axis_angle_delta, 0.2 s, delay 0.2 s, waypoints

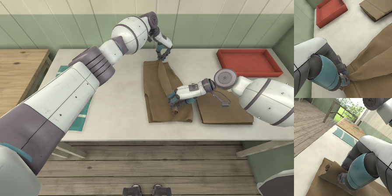R 472 -145 97, 0 32 -95, 0 95 32, 2, tips 21 49 151, 26 72 154, 5 70 154. L 851 -102 78, 0 10 -100, -10 99 10, 0, tips 22 -45 154, 31 -65 156, 6 -62 153. Base. Head 0 58. Camera 131 0 707, 53 0 -85, 0 -100 0

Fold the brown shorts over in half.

right position: -0.1 -0.1 -1.5; rotation: -0.96 0.01 -0.26 0.4; gripper: 0.0; thumb: 0.4 2.9 -1.3; index: 0.3 -2.4 -1.0; middle: 0.1 -1.0 -0.5
left position: -0.1 -0.4 -1.2; gripper: 0.0; thumb: 0.4 -4.0 -1.9; index: -0.3 2.8 -1.3; middle: 0.0 0.9 -0.5
base: 0.0 0.0 0.0
head: 0.0 -0.1
